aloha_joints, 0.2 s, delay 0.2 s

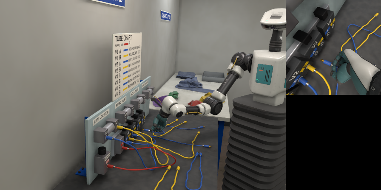R joints 30 8 69 -16 -89 147, 565 -390 895, 65 -4 -76, -62 -61 -50, 0, tips 16 43 106, 19 58 108, 7 45 63, -10 43 56, -22 42 51. Torso joints 425. Base. Camera 1483 667 1510, -61 -75 -26, -78 62 3
[0.521, 0.141, 1.210, -0.283, -1.549, 2.571, 0.00, 0.016, 0.043, 0.106, 0.019, 0.058, 0.108, 0.007, 0.045, 0.063, -0.010, 0.043, 0.056, -0.022, 0.042, 0.051, 0.425, 0.000, 0.000, 0.000]

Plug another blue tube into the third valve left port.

[0.569, 0.171, 1.149, -0.227, -1.588, 2.594, 0.00, 0.022, 0.066, 0.088, 0.023, 0.035, 0.091, 0.007, 0.045, 0.063, -0.011, 0.042, 0.056, -0.021, 0.042, 0.051, 0.425, 0.000, 0.000, 0.000]
